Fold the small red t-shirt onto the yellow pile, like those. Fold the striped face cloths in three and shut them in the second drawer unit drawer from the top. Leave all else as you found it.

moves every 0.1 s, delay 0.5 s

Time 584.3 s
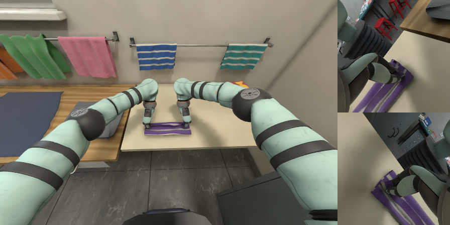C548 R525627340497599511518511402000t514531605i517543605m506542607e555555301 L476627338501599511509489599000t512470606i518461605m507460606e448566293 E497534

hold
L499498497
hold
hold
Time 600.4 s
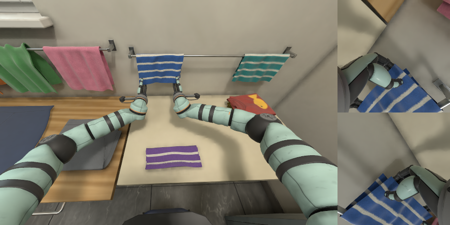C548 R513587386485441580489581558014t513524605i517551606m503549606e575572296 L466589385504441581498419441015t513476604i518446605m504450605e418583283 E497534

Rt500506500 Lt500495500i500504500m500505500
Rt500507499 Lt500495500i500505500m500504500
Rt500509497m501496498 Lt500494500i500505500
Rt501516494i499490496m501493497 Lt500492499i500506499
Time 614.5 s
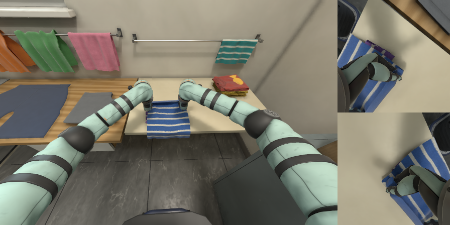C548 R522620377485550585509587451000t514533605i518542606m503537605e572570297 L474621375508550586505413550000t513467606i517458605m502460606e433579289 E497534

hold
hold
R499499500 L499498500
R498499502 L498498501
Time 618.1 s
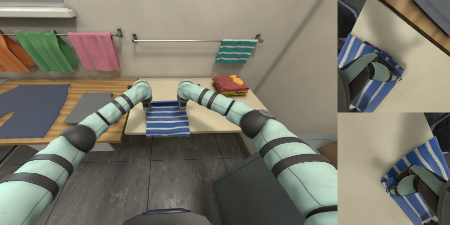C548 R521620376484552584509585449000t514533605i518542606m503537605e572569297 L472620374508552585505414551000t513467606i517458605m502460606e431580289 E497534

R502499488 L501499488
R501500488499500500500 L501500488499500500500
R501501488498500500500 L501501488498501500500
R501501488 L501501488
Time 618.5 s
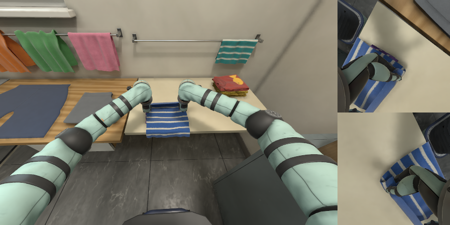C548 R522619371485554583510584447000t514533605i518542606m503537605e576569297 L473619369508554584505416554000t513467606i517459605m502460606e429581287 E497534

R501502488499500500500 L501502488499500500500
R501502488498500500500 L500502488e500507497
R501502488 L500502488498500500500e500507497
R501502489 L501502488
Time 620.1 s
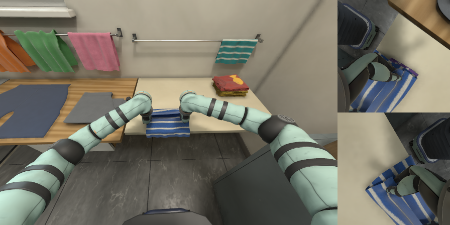C548 R523624355486559580511581442000t514533605i518542606m503537605e583571294 L474624353508558581506419558000t513467606i518459605m502460606e423588283 E497534

R500496499496500500500t499491499i500512500m500514501 L500496500496500500500t499508498i500487501m501487500
R500496499496500499500t499489500i499514500m500516501 L500496500496500500500t499509498i501485501m501488500
R500495500497500499500i500510499m501512500 L500496499497500500500t500509499i501486500m501490500
R500495500497500499500t500496501i500504500m501506500 L500496499497500500500t500505500i500494499m501495500
R500496499497500500500t500499500i500499500 L500496499497500500500t500501500i500499499
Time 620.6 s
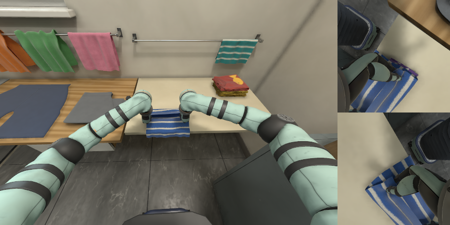C548 R523623355485561578511579440000t514533605i518543606m503538605e583570294 L474623353508561579507421560000t513468606i517459605m502459606e424586284 E497534

R500497498498500500500i500499500
Rm500499500 L500498499499500500500
hold
L500498498
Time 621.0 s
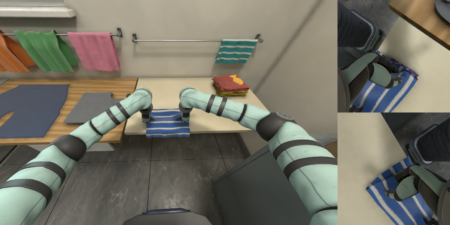C548 R523622355486565574512576436020t513523604i518556605m503555605e581569295 L474622353508565576507424565019t513476604i518444606m503445606e425584285 E497534

hold
hold
R500498497 L500497497
R500497495 L500496494
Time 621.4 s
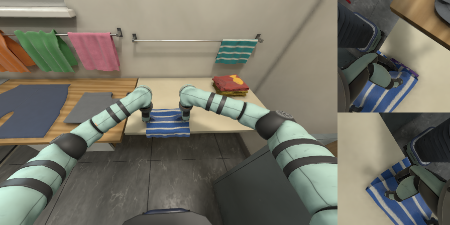C548 R523622355486567573512574434019t513523604i518555605m504556605e581568295 L474622354508567574507426567019t513477604i518445605m504444606e425584285 E497534

R501496492 L500496491
R501495490 L500495490
R501495489 L500495489
R501495489 L500495489
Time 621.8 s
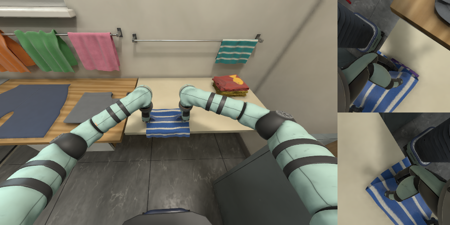C548 R523622355486567573512574434019t513523604i518555605m504555605e581568295 L474622353508567574507426567019t513477604i518445605m504444606e425584285 E497534

R500495490 L500495489
R500496490500501500500 L500495490
R501496492 L500495492
R501496494 L500496493
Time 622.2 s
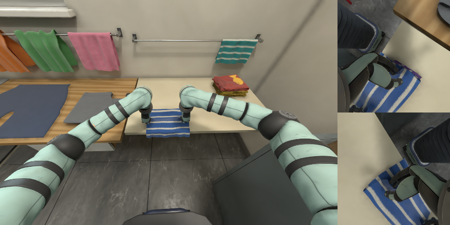C548 R523621352486567573512574434019t513523604i518555605m504555605e584568295 L474621350508567574507426567019t513477604i518445605m504444606e423584284 E497534

R500497496 L501498496500499500500
hold
L500498499
hold
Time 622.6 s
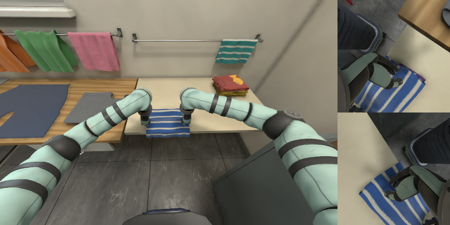C548 R523620348487567573512574434019t513523604i518555605m504555605e585567294 L474619346507567574507426567019t513477604i518445605m504444606e421584284 E497534

hold
hold
R501499495502500500500t500494500i500506500m500506500 L500499495502500500500t500506500i500494500m500495499
R502499490503500500500t500488500i500512500m500512500 L501499490503501500500t500512500i500489500m500489499
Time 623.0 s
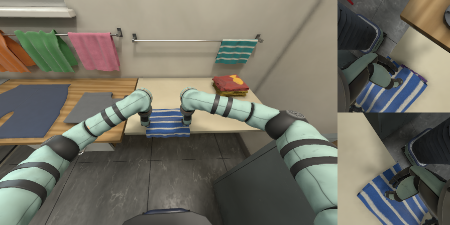C548 R523619347487567573511574434019t513523604i518555605m504555605e586567294 L474619344507567574506426567019t513477604i518445605m504444606e420584284 E497534

R503499485505500500500t500484500i500516500m500515500 L502499485505501500500t500516500i500484500m500485500
R503499481506499501500t500483500i500517500m500517500 L503499482506500500500t500517500i500484500m500483500
R504499480506499501500i500511500 L503500480506500499500
R504500480507500501500 L503500480507500499500i500494500e493513489
R503501480507500501500 L502500480507500499500
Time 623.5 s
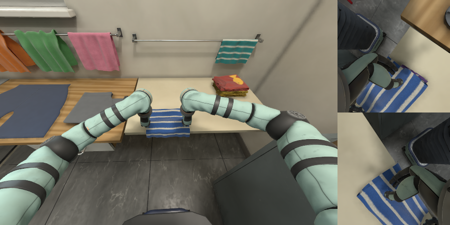C548 R524619345487565575511576436030t513518605i518561605m504561605e588567293 L475619343507565575507424565029t513481604i518439605m504439605e419585283 E497534

R502501480507500501500 L502501480507500499500
R501502480508500502500 L501503481508500500500
R501504480509500502500 L501504481510500500500
R501506481510500501500 L501506481510500499500
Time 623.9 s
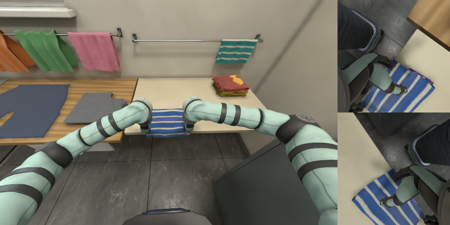C548 R525619337485557581511582444062t513502605i518577605m504577605e594568290 L476619335508557582506418557061t513498604i518424605m504423605e415589279 E497534

R501508482510500501500 L500508482509500499500
R501510484509500502500 L500511483509500499500
R500512485509500502500 L501512484510500499500
R500514486510500502500 L501513486510500499500
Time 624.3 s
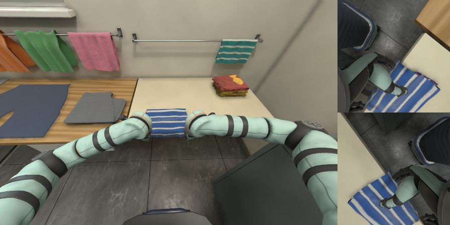C548 R526620329484546587509589455063t513501605i518577605m504577605e598572287 L477620327509546588505411546063t513499604i518423605m504423605e411594274 E497534

R501515489511500502500 L500515489511500499500
R501516493512500502500 L500516493512500499500
R503492501498500501500 L506491501497500501500
hold
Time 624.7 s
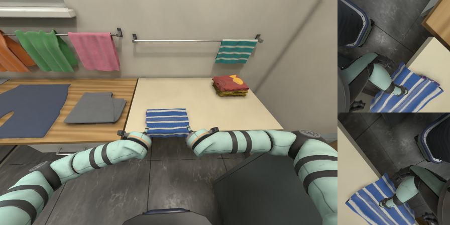C548 R526625322483533593506594468064t513501605i518577605m504577605e600579283 L477625320509532594504405532063t513499604i518423605m504423605e409600267 E497534

hold
R504493502498500500500
hold
R503501498500500501500
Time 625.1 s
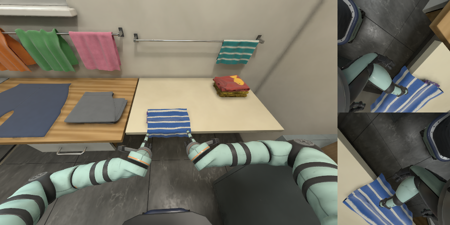C548 R527627320483525595505597476064t513501605i518577605m504578605e603583280 L478628318509524597502403524063t513499604i518423605m504422605e410603263 E497534

hold
hold
R504499499e497498504
Re497493506
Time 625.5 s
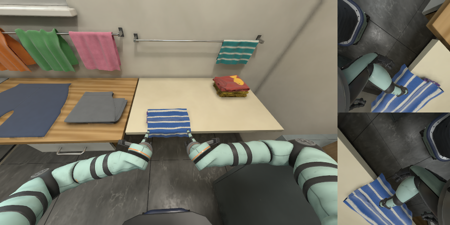C548 R528627320482525595505597475064t513501605i518577605m504578605e604583280 L479627318509527596503404527063t513499604i518423605m504422605e411603264 E497534

hold
R504499501e496488509
R503499500e497501501
R503500500
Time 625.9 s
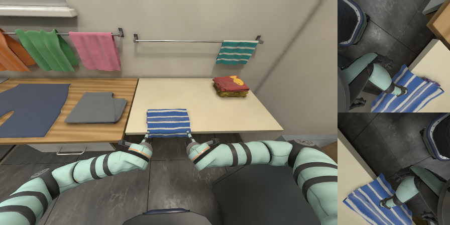C548 R527627320482525595505597475064t513501605i518577605m504578605e604583280 L479627318509527596503404527063t513499604i518423605m504422605e411603264 E497534

hold
Re496491508
R502500500e493473518
R500498500e488461524
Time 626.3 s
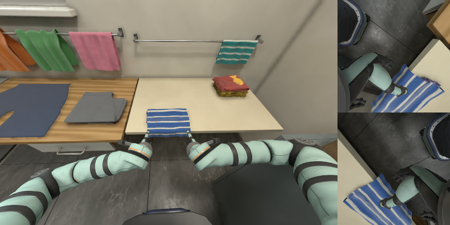C548 R527627320482525595505597476064t513501605i518577605m504578605e603582281 L478627319509527596503404527063t513499604i518423605m504422605e411603265 E497534

Re485458524
Re483459522
Re479459520
Re475459517
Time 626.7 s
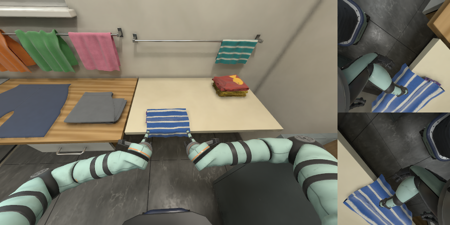C548 R526628320482525595504597475064t513501605i518577605m504578605e599577284 L477627318509527596503404527063t513499604i518423605m504422605e408602264 E497534

Re471460515
Re469463512
R500499499e478476507
Re491489503
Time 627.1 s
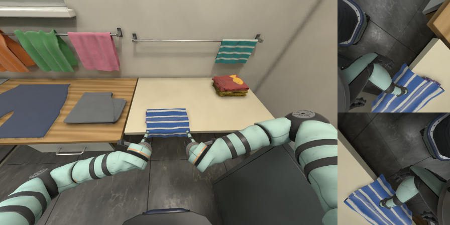C548 R526627319482524595504597476064t513501605i518577605m504578605e592559293 L477627318509527596503404527063t513499604i518423605m504422605e408602264 E497534

L500499499
hold
hold
R500501499501500500500 L500501499501500500500
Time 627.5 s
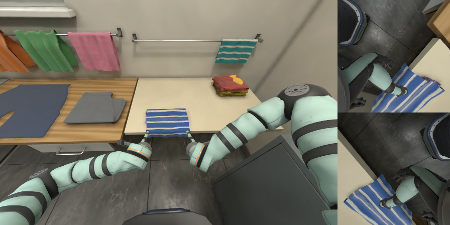C548 R526628320482525595504597476064t513501605i518577605m504578605e581545298 L477627318509527596503404527063t513499604i518423605m504422605e408602264 E497534

R500503499503500501500 L500504499503500500500
R501506500505500501500 L500507500505500499500
R502509500506500501500 L500510500507500499500
R501510501507500501500 L500511500508500499500
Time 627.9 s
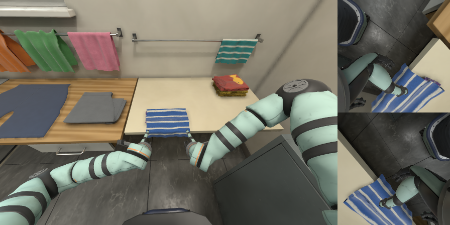C548 R526627320482525595504597475064t513501605i518577605m504578605e580544298 L477627318509527596503404527063t513499604i518423605m504422605e408602264 E497534

R501510501508500501500 L500511500508501499500
R501510502508500501500 L500510501508501499500
R501509503507500502500 L500510502508500499500
R501508505506500502500 L500509503507500500500
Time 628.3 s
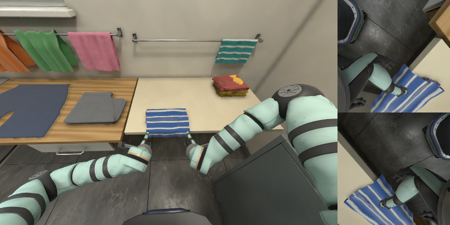C548 R526630320482519597503598482064t513501605i518577605m504578605e580550299 L477630319509520598502402520063t513499604i518423605m504422605e407603262 E497534

R501507505504500501500 L501508505505501500500
R501506507504500500500 L501505507504501499500
R501504509504500500500 L500503509503500499500
R500501509 L500501510502500500500
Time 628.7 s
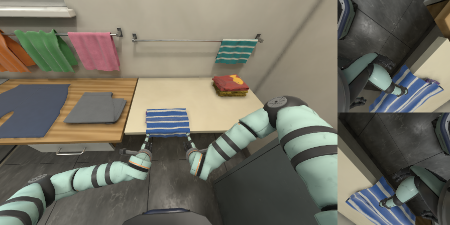C548 R527635322482507598501600493064t513501605i518577605m504578605e580558298 L477635320510508599501400508063t513499604i518423605m504422605e407605259 E497534

R499500509 L500499510
R499499510 L499499510
R500498510 L499498510
R500498510 L500498510
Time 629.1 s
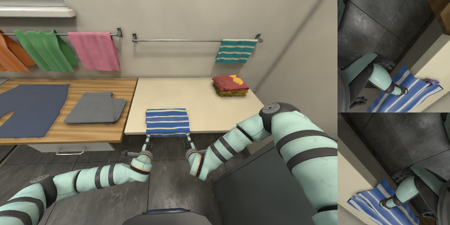C548 R527638325482500598500600500064t513501605i518577605m504578605e580562298 L477638323510501599500400501063t513499604i518423605m504422605e407605260 E497534

R500497509 L500497509
R500493505 L500493505
R500489501e499491501 L500490500
R500488497e499491501 L500489497
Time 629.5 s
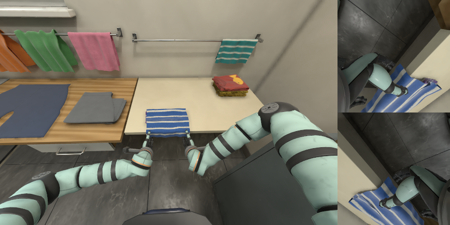C548 R527638330482500598500600500064t513501605i518577605m504578605e579561298 L477638328511500599500400500063t513499604i518423605m504422605e408603262 E497534

R500489495e501494501 L500489495
R501492492e502497500 L500491493
R500493491 L500493491
R500492490 L501493490
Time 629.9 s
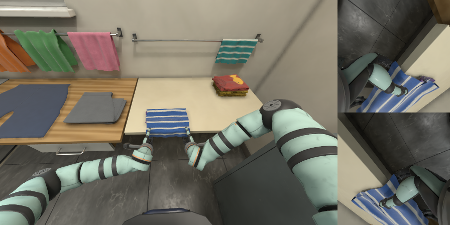C548 R527636333482500598500600500064t513501605i518577605m504578605e579558298 L477636331511501599500400501063t513499604i518423605m504422605e408602264 E497534

R500493490 L501493490
R501494492 L500493492
R500495494 L500495494
L500497497
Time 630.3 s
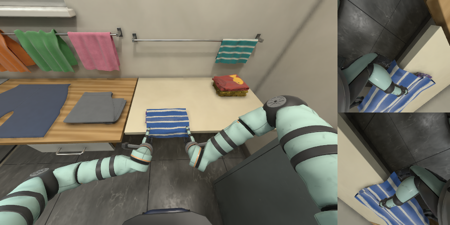C548 R527633330482500598500600500064t513501605i518577605m504578605e580556298 L477633328511501599500400501063t513499604i518423605m504422605e407602263 E497534

hold
hold
hold
R501499498t500503500i500497500m500497500 L500499498t500496500i500502500m500503500
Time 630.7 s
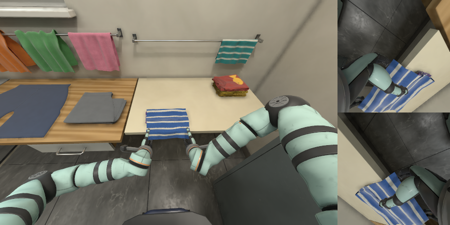C548 R527631327482501598500600500064t513501605i518577605m504578605e581556298 L477631325511501599500400501063t513499604i518423605m504422605e406603262 E497534

Rt500505500i500494500m500495500 Lt500494500i500505500m500505500
R500499498t500505500m500495500 L501500498499499500500t500494500m500505500
R500500498499500500500t500505500i500494500m500495500 Lt500494500i500505500m500505500
Rt500505500i500495500m500495500 L500499498t500495500i500505500m500505500
R500500499t500504500i500495500m500495500 L500500498t500495500i500505500m500505500
R500500498t500504500i500495500m500495500 L500500498499500500500t500495500i500505500m500505500
R500499498499500500500t500504500i500495500m500495500 Li500505500m500505500
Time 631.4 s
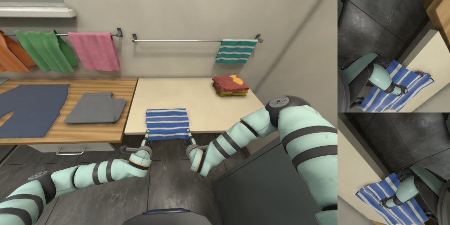C548 R527631326482500598500600500057t513504605i518573605m504574605e581556298 L477631325510501599500400501056t513495604i518426605m504426605e407603262 E497534

R500499498t500504500i500495500m500495500 L500499498t500496500i500505500m500505500
R500500498t500504500i500495500m500495500 L500500498t500496500i500505500m500505500
R500500498499500500500t500504500i500495500m500495500 L500500498499500500500t500496500i500505500m500504500
Rt500504500i500495500m500495500 Lt500496500i500505500m500504500
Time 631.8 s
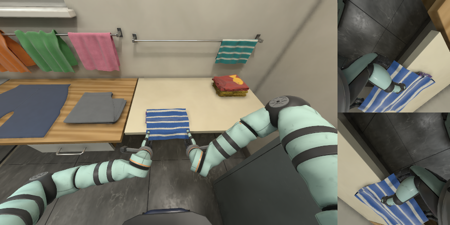C548 R527631326482501598500600499045t513510605i518567605m504568605e581556298 L477631324510502600500400502044t513489604i518432605m504432605e407603261 E497534

R501499498t500504500i500495500m500495500 L500499499t500496500i500505500m500504500
R501500498t500505500i500495500m500495500 L500500498t500496500i500505500m500504500
R500500498499500500500t500505500i500495500m500495500 L500500498499500500500t500496500i500505500m499504500
R500500498t500505500i500495500m500495500 L500500498t500496500i500506500m499504500
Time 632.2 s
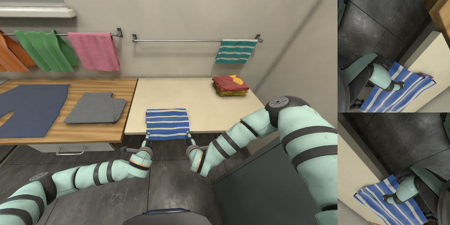C548 R527632326482503598500600497035t513514605i518561605m504562605e581556298 L477632324510503599500400503033t513484604i518438605m504438605e407604261 E497534

Rt500505500i500495500m500495500 Lt500496500i500506500m500504500
Rt500505500i500495500m500495500 L500499498499500500500t500496500i500506500m500505500
R500499499t500505500i500495500m500495500 Lt500496500i500506500m500505500
Rt500505500i500495500m500494500 Lt500496500i500506500m500505500
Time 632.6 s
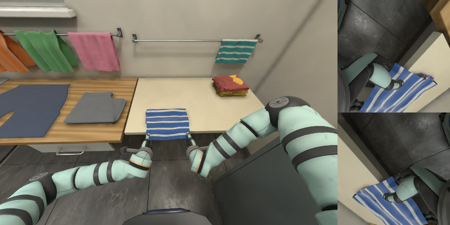C548 R527632325482504598500600496024t513519605i518554605m504556605e581556298 L477633323510504599500400504023t513480604i518444605m504443605e407604261 E497534

Rt499505500i500494500m500494500 Lt500496500i500506500m500505500
Rt499505500i500494500m500494500 Lt500495500i500507499m500505500
Rt500505500i500494499m500494500 Lt500495500i500507498m500505500
Rt500506500i500495499m500494500 Lt500495500m500505500
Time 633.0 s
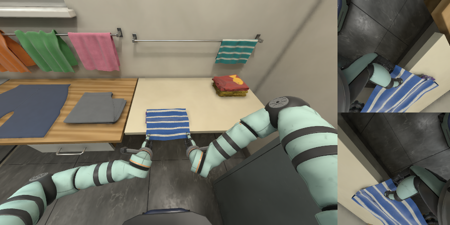C548 R527633325482504598500600496012t513525605i518549605m504550606e581556298 L477633323510505599500400505013t513475604i518451606m503448605e407604261 E497534

Rt500507499m500495499 Lt500494500m500505500
Rt500507498i499495498m500496498 Lt500498499m500506499
Rt501515495i498490496m500494496 Lt500492498i499505498m500503499
Rt502522492i498485494m501491495 Lt501484495i498510496m501505497
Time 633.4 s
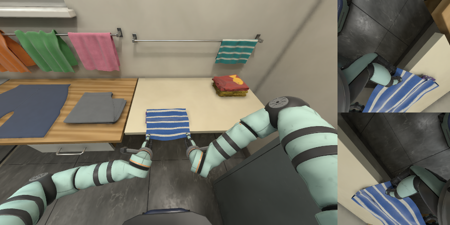C548 R527633325482504598500600496001t513530605i518543606m504543606e581556298 L477633323510505599500400505002t513470605i518458606m503454605e407604261 E497534

Rt503524490i498484493m501491495 Lt502477492i497514494m501506496
Lt502476491i497516493m501508496
Lt502476490
hold
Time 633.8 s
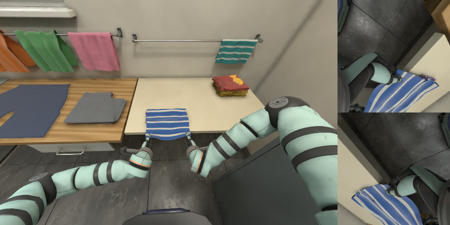C548 R527633325482504598500600496000t512530606i518542606m503541607e581556298 L477633323510505599500400505000t513471606i519458605m503458606e407604261 E497534

hold
hold
hold
R500497499497500499500 L500497500498500501500
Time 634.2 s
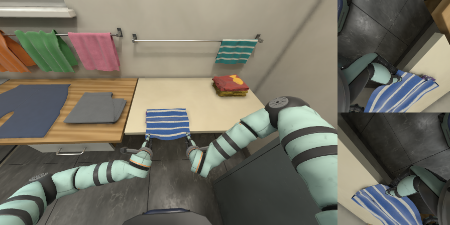C548 R527633325482504598500600496000t513529606i517541605m506541607e581556298 L477633323510505599500400505000t513470606i519459605m504458606e407604261 E497534

R500494500493500498500 L500494501494500501500
R500491501490500498500 L500491501491500501500
R500489501488500498500 L500489501488500501500
R499489501487500497500 L500489502487500501500
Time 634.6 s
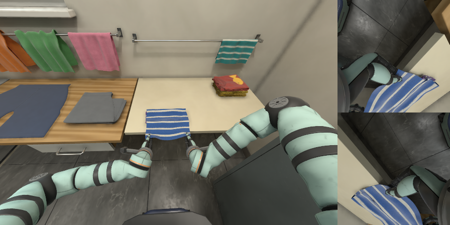C548 R527633325482504598500600496000t513529606i517541605m506541607e581556298 L477633323510505599500400505000t513470606i519459605m504458606e407604261 E497534

R499489502487500497500e494470500 L500489502487500502500
R499489502487500497500 L500489502487500502500
R500490502487500497500 L500490503487500501500
R500490503486500498500 L501490503487500501500
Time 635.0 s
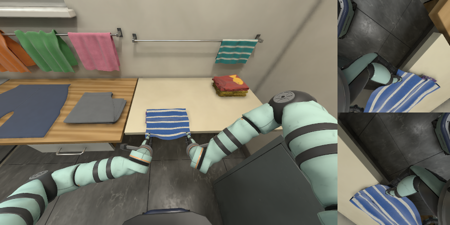C548 R527631325482516597503599484000t513529606i517541605m506541607e581548298 L477631323510516598502401516000t513470606i519459605m504458606e408602264 E497534

R500490503486500498500 L501490503487500502500
R500491503487500497500 L500491503487500502500
R499491503487501497500 L499491503486500501500
R499491504487501497500e494489498 L499491503486499501500e508488514
